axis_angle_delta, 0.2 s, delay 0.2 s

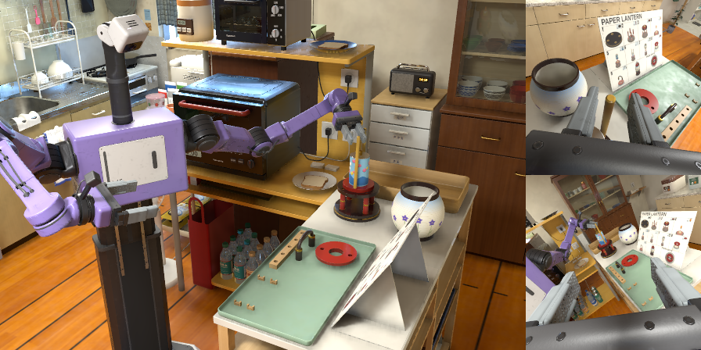R 545 -100 437, -18 97 -15, 96 13 -24, 94. L 227 765 311, 89 -20 -42, -22 -98 0, 40. Base. Camera 1677 -392 1000, -80 43 -41, 48 88 -2

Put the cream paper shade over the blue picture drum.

right position: 0.0 0.0 0.0
left position: 0.0 0.0 2.9
base: 0.0 0.0 0.0
